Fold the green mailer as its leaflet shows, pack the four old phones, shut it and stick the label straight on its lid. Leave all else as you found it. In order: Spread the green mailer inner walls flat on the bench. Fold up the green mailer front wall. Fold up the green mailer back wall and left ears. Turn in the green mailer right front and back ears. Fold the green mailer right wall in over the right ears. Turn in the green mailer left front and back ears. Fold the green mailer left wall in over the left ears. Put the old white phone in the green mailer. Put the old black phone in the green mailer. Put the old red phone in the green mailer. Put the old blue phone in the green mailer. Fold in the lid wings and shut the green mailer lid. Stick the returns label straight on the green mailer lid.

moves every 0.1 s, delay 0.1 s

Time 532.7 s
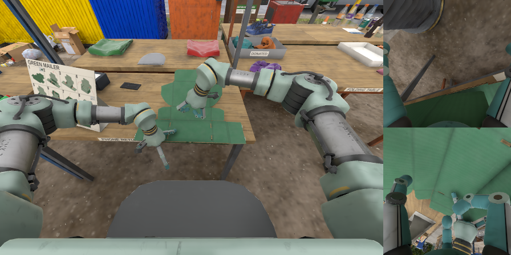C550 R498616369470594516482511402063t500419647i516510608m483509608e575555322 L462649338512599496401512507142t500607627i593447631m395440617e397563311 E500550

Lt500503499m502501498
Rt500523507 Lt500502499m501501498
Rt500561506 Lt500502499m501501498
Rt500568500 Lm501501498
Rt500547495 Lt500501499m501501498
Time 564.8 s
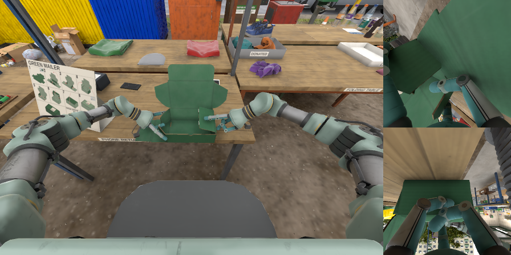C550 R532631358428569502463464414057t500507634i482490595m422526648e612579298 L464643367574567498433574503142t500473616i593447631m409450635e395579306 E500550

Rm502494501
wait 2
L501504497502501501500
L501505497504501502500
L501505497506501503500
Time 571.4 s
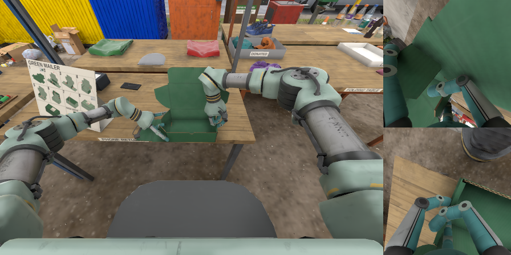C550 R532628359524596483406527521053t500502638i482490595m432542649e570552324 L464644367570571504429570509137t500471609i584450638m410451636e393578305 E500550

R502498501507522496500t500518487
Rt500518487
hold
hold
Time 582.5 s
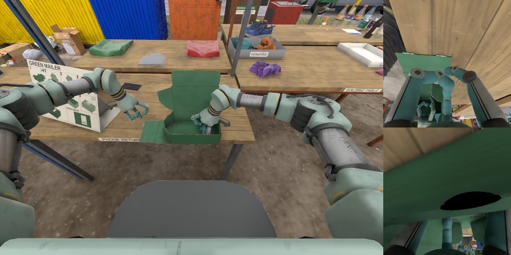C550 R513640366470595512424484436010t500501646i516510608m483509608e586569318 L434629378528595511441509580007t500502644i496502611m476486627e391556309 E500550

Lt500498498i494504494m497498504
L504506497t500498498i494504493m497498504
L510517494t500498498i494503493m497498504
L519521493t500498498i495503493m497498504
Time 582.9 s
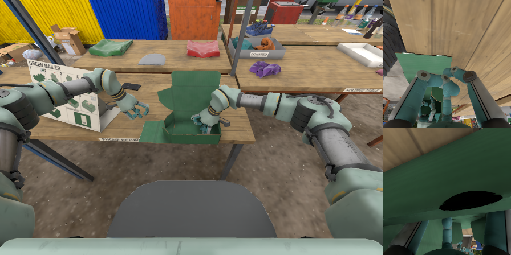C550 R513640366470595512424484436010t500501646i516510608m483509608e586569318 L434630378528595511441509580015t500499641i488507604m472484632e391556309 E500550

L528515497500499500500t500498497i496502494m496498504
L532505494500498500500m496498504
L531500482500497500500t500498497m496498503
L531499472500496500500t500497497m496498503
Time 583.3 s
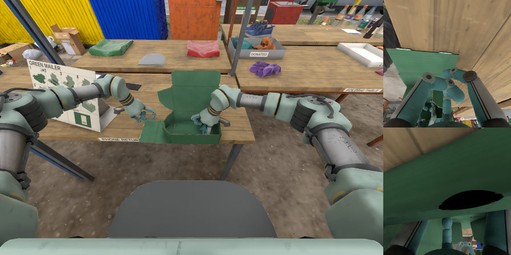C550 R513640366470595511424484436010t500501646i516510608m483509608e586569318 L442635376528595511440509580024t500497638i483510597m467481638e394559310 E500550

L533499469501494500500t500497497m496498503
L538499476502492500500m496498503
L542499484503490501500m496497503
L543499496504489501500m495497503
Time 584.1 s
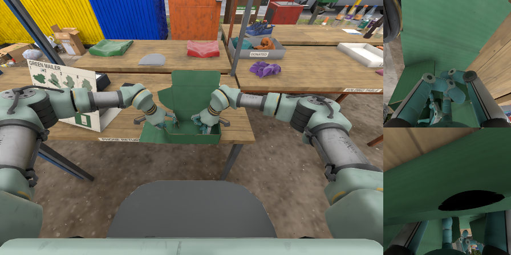C550 R513640366470595512424484436010t500501646i516510608m483509608e586569318 L469635369522595523424502565036t500493634i483510596m457474645e403559316 E500550

Rt500478509 Lm492497501
Lm492497501
Li499500499m493498501
L500499500m494498501
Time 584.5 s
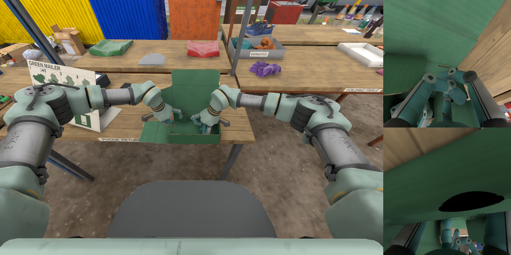C550 R513641366470595511425484436010t500501645i516510608m483509608e586569318 L472635373521595525422501562041t500493634i482511595m450471647e406559318 E500550

Li500499500m494498501
L491500492499503499500m495498501
L474500477497508499500i501500501m496497501
L455500473495513498500i502500502m495497500
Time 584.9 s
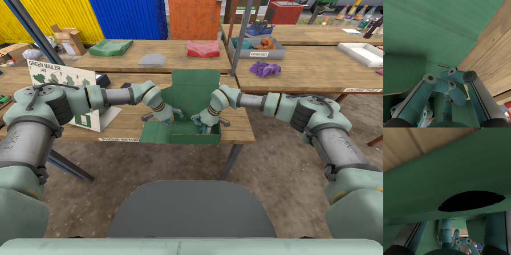C550 R513641366470595512425484436010t500501645i516510608m483509608e586569318 L472635373521594525422501563046t500493634i481510594m444468648e406559317 E500550

Rt500477510 L442499484494516498500i501500501m495496500
L437499493492518498500m495496500
Rt500478509 L437500492491520498500m495497499
L445500481492518499500m494497499
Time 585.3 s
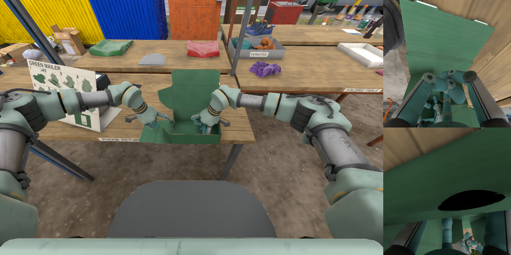C550 R513640366470595512424484436009t500500646i516510608m483509608e586569318 L454635366527595514435507576050t500493634i483510596m438464648e392559309 E500550

L457499469494513499500m495497499
Rt500478510 L475499462m495497499
L492499461m496498499
L510499472
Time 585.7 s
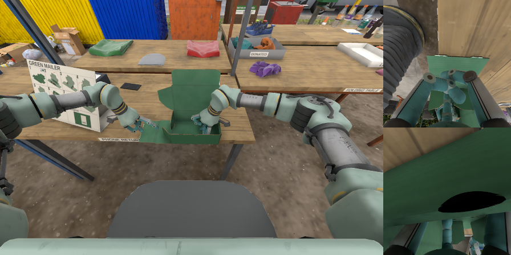C550 R513641366470595511424484436010t500501645i516510608m483509608e586569318 L437635357530595502449514585055t500493634i483510596m431460647e382557301 E500550

Rt500478509 L524499490500501501500e508497509
L533500510499503500500
L537500525499505500500
L540499529500506500500
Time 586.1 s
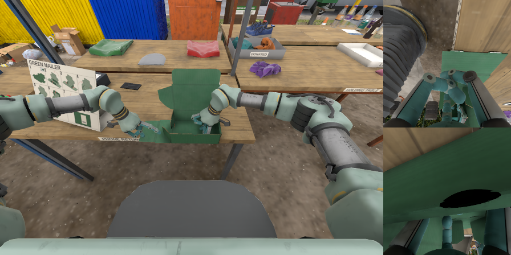C550 R513639366470595512424484436010t500501646i516510608m483509608e586568319 L445634353529596501451515586057t500493634i483510596m429459646e385555304 E500550

L544498523500508500500
L546499510500509500500
L546499496500509500500
L541499483501508500500m498500499
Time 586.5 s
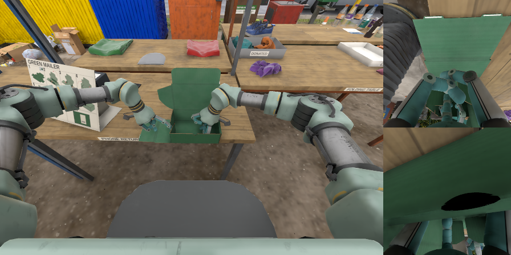C550 R513639366470595511424484436010t500501646i516510608m483509608e586568318 L458634359529596498458515590056t500493634i483510596m430459647e395556311 E500550

L533499472501507500500m497499499
L521499473m496497499
Rt500477509 L510500483500502500500m496496498
L503500493m499495499
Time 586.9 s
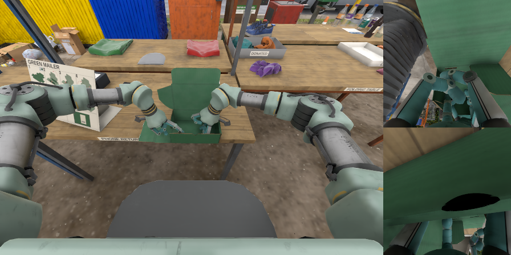C550 R513639366470595512425484436010t500501646i516510608m483509608e586568318 L470634352529596496466514593057t500493634i483510596m427460647e399556314 E500550

Lm501491498
L501500498m503489497
Lm502488497
L492500507500500500500m503488497
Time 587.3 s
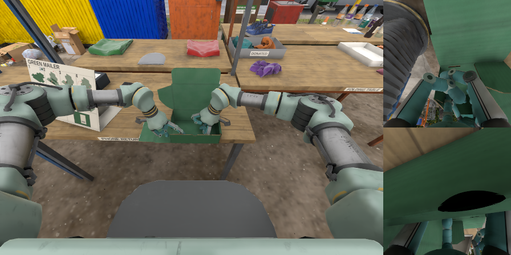C550 R513639366470595511424484436010t500501645i516510608m483509608e586568318 L471634350529596496465514593057t500493634i483510596m428461647e399556314 E500550

L475500523500496500500
L456500528500492500500m504490499
L441499519500489500500m502499502
L447499505500491500500m500506503
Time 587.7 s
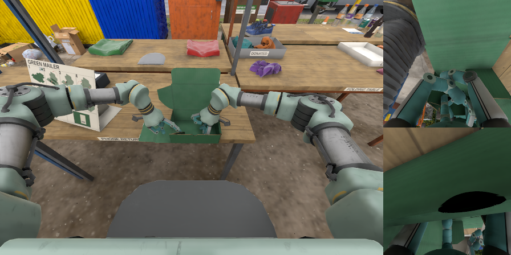C550 R513639366470595512425484436010t500501645i516510608m483509608e586568318 L464634356529596497461514591059t500493634i483510596m431450644e397556313 E500550

L467499499500494500500m499509502
Lm499507501
Lm499504500
Rt500479509
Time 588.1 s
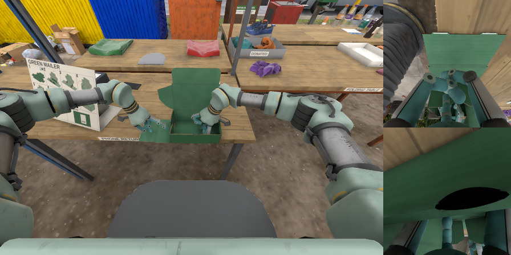C550 R513639366470595512424484436009t500500646i516510608m483509608e587568318 L450634358530595500453515587057t500493634i483510596m430458647e389556307 E500550

hold
hold
hold
L490501478501491497500
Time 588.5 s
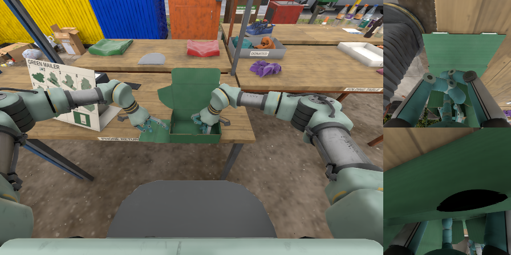C550 R513639366470595512425484436009t500500646i516510608m483509608e586568318 L450634358530596500453515587056t500493634i483510596m429459647e389556307 E500550

L479502457501482494500
Rt500479510 L470503439502475491500
L470504437502473489500
L476512444503474488500
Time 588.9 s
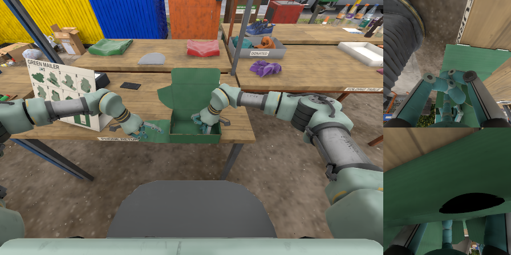C550 R513639366470595511425484436010t500501645i516510608m483509608e586568318 L444635346534594507440516578057t500493634i483510596m429459647e376558295 E500550

Rt500478509 L484522454505475486500
Rt500478509 L495535469507477484500
L502544480509479483500
L507547489510482483500
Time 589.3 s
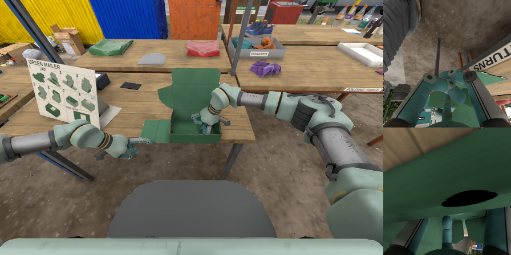C550 R513639366470595512424484436010t500501647i516510608m483509608e586568319 L438642330544586525422524557057t500493634i483510596m429459647e363564273 E500550

Rt500477509 L508545493510484484500e502538481
L509539501509487487500
L510531514507490489500
L509522526506493492500e514539498
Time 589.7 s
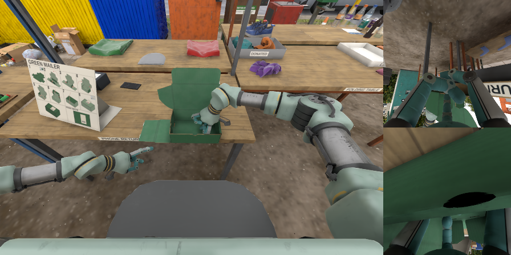C550 R513639366470595512424484436010t500501646i516510608m483509608e586568319 L440657328553572544417534544057t500493634i483510596m429459647e363577265 E500550

L508514533505495494500e515533503
Rt500476509 L506504529504496497500e512522505
L505491522501498499500e506508506
L503481512499499501500e500496505
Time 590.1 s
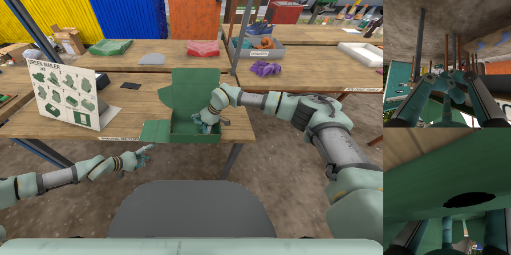C550 R513639366470595512424484436010t500501646i516510608m483509608e586568319 L443663338555565552417538541057t500493634i483510596m429459647e367589265 E500550

Rt500476509 L502474505498500502500e496488504
L501471501497500504500m499499500
Rt500477508 L502469501496501505500m497499499
L503469502495503505500m495499498
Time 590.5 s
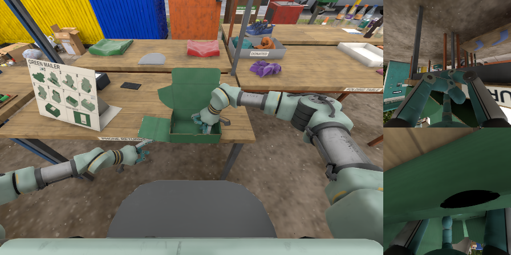C550 R513639366470595512424484436009t500500646i516510608m483509608e586568319 L444655341553568551416537539056t500493634i483510596m431459647e366584267 E500550

L506468504495506506500m494499498
L509468506495510506500m493498497
L512468507495515507500m495497497e504474527
Rt500479510 L514471510495519506500m498497498e508475531
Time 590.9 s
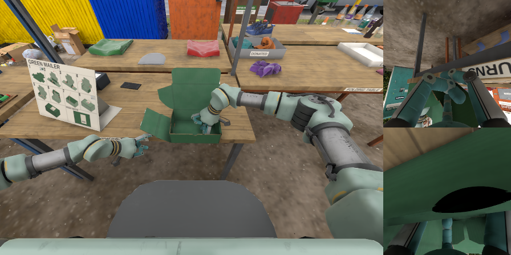C550 R513639366470595511424484436009t500500645i516510608m483509608e586568319 L445645342551573544416533542058t500493634i483510596m427460646e366578271 E500550

L515474515497522504500m499496498
L517478519499523501500m500495498
L518482522500524498500m500495498
Rt500479509 L519485523501523496500m499496499
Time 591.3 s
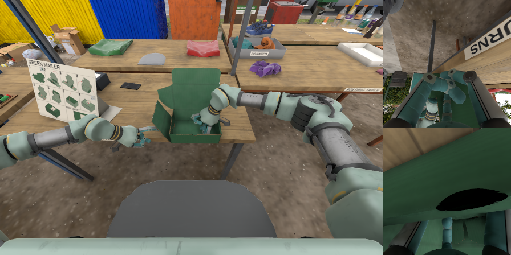C550 R513639366470595512424484436010t500501646i516510608m483509608e586568319 L450637346556578528427531561056t500493634i483510596m430459646e369571282 E500550

L521487523502522493500m496498499
L523491522502520491500m497502501
L525494521502519490500m497505501
L528497518502517490500m496506500
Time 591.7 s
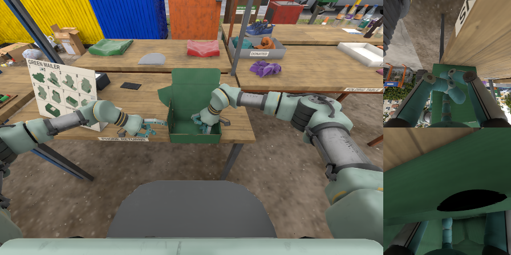C550 R513639366470595512424484436010t500501645i516510608m483509608e586568318 L457632353567573512448534578057t500493634i483510596m430457647e376572292 E500550

L531499514501514492500m492504498
L533501509501510497500m491501497
L532501505500505503500m494497497
L526500502500502507500m500493497
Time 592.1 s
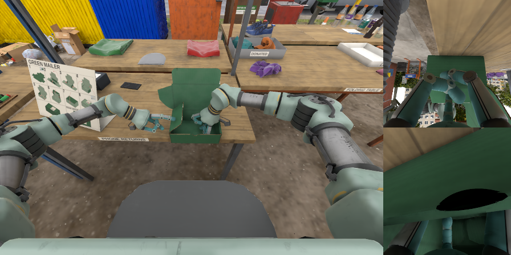C550 R514639366470595512424484436010t500501645i516510608m483509608e586568318 L467631359576565500468538587058t500493634i483510596m425463646e386577300 E500550

L515500500m504489498
L506500499m509491500
Lt500500499m515496504
Rt500480510 Lt500501498m517502506
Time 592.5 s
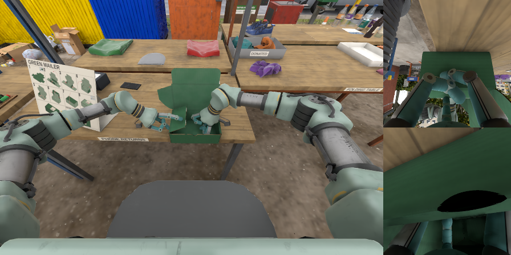C550 R513639366470595512424484436010t500501645i516510608m483509608e586568318 L473631359573569499467536587062t500493634i483510596m425452643e390576304 E500550

Lt500502499m514503505
Rt500480509 Lt500502499
Rt500478509 Lt500501498
Lt500498496
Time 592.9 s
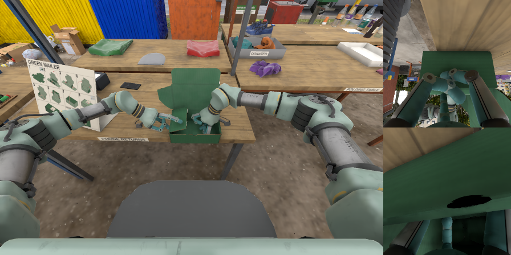C550 R513639366470595512424484436010t500502646i516510608m483509608e586568318 L473631359572569499467536587055t500495632i483510596m435451646e390576304 E500550

Rt500477509 L501500499500500503500t500498500
L502499499500501512500t500499503
Rt500476509 L504497499500501521500t500500504
L504495500501500526500t500500503
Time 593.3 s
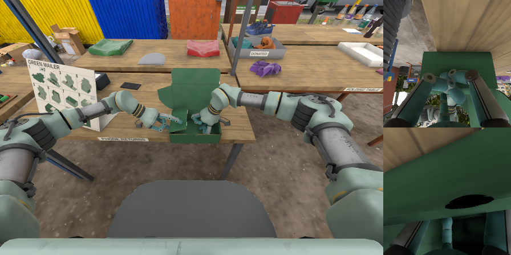C550 R513639366470595512424484436010t500501646i516510608m483509608e586568318 L473631359567574498465534587055t500493632i483510596m436452647e392571307 E500550

L505495500500499528500
L506494500499497528500t500499500
L506494500498494528500t500499497
Rt500478508 L506494500498491527500t500501498
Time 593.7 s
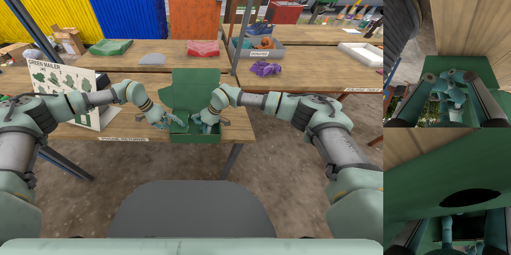C550 R514639366470595512424484436009t500500646i516510608m483509608e586568318 L473630359543590499455522587054t500493634i483510596m440453647e397562313 E500550

L506494501497489526500t500502499
L506494501496487524500t500500498
L505495501495484522500
Rt500479509 L505497501495481520500
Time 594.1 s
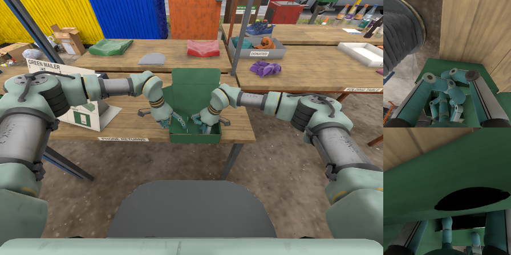C550 R513639366470595512424484436009t500500645i516510608m483509608e586568318 L472628359513599499440509580052t500496633i483510596m440452647e410551320 E500550

L504498501496479518500
L504499501496478516500
Rt500480509 L504499501496477515500
L504500501497475514500
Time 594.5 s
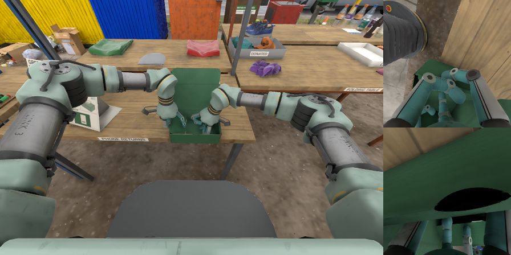C550 R513639366470595512424484436009t500500645i516510608m483509608e586568318 L472628358490599493420497560051t500497633i483510596m441450647e425547325 E500550

L504500501498475513500
L504500502500474511500
Rt500481509 L504500502502474510500
L503500501504473508500
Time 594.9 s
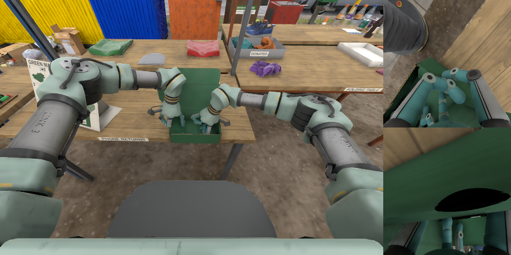C550 R513639366470595512424484436009t500500645i516510608m483509608e586568319 L472628358480597486408486538051t500498634i483510596m441450647e432547326 E500550

L503500500505473507500
L503500500506473506500
L503500500506473506500
Rt500481509 L503499501507473505500
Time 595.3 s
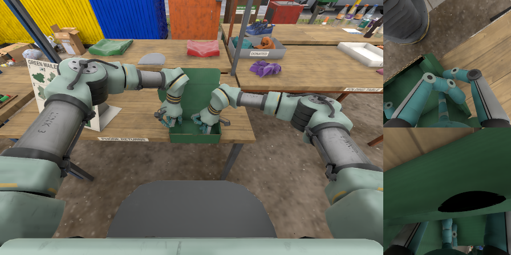C550 R513639366470595512424484436010t500501645i516510608m483509608e586568318 L472628358476596484403477506050t500499634i483510596m442450647e435547326 E500550

L503498501507473505500
L503497500508473504500t500494499
L503497500508475504500t500487495
L501498501506482503500
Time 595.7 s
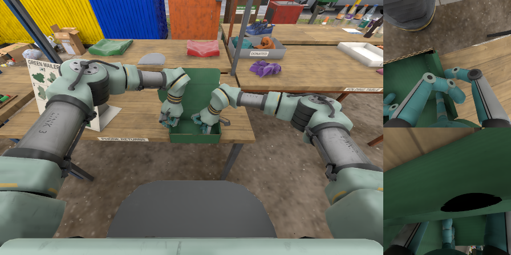C550 R513639366470595512424484436010t500501646i516510608m483509608e586568318 L473627358475596485408472474050t500502637i483510596m447444646e435548326 E500550

L500500501t500482488
Rt500480509 Lm492510502
hold
Rt500480509
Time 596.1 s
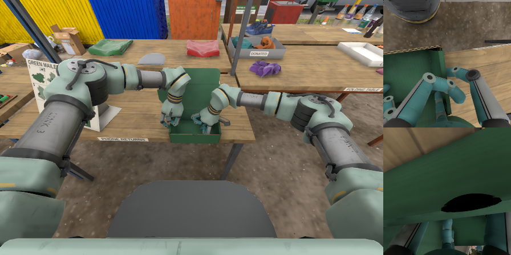C550 R513639366470595512424484436010t500501646i516510608m483509608e586568318 L474626358476596487412473462050t500502641i483510596m449443646e434548326 E500550

hold
Rt500479509
hold
L500500501
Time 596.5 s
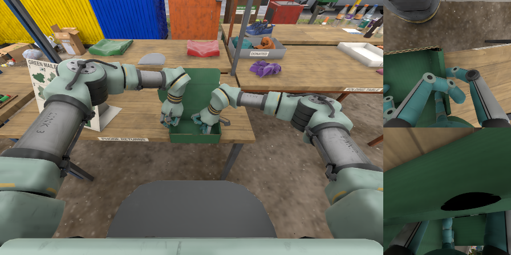C550 R513639366470595512424484436010t500501646i516510608m483509608e586568319 L474626358476596487412473462050t500502641i483510596m449443646e434548326 E500550

L500498501
L500496501500493502500
L500495501501492502500
L501495501
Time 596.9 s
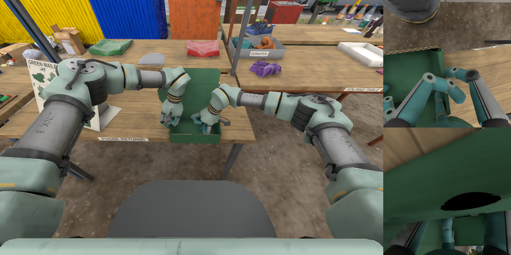C550 R513639366470595512424484436010t500501646i516510608m483509608e586568318 L473626358476596486412472461049t500501640i483510596m449443646e434547326 E500550

L501495501
hold
hold
hold
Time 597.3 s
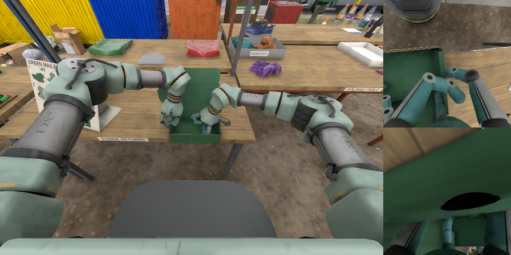C550 R513639366470595512424484436010t500501646i516510608m483509608e586568318 L473626358475596486414471459049t500500640i483510596m449443646e434547326 E500550

L502495501503496500500
L502495501505497500500
L502494501506497500500
Rt500478509 L502494501506497500500
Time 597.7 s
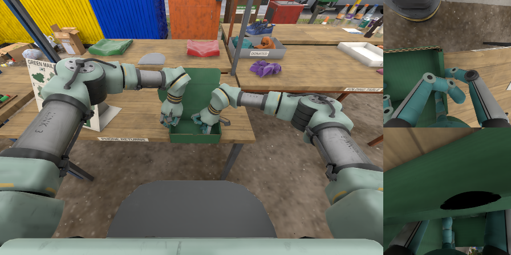C550 R513639366470595512424484436010t500501646i516510608m483509608e586568318 L473626357475596489414472457049t500499640i483510596m449443646e433547326 E500550

L502494501505497499500
hold
hold
hold
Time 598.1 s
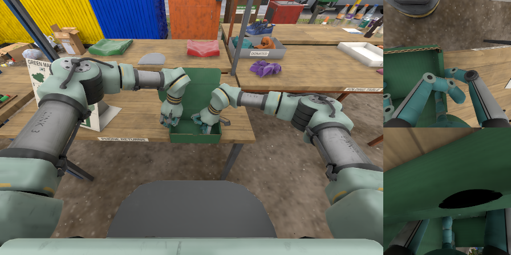C550 R513639366470595512424484436010t500501646i516510608m483509608e586568318 L473626357475597491414474457049t500499640i483510596m449443646e432547326 E500550

L502495502499503500500
L502496501497509500500
L502497501495513500500
L502497500494514500500
L503498499493515500500m497507501
